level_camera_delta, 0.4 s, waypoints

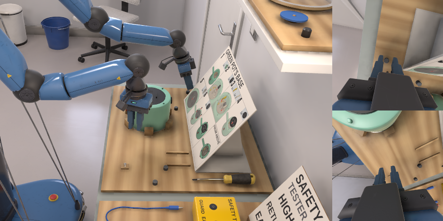R -49 749 935, 0 100 0, 96 0 -27, 18. L 160 811 1312, 34 94 2, 5 0 -100, 25. Base. Camera 870, 4 59 81, 100 -7 0

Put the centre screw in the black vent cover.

R475555409501522500500 L500500500 B500500500
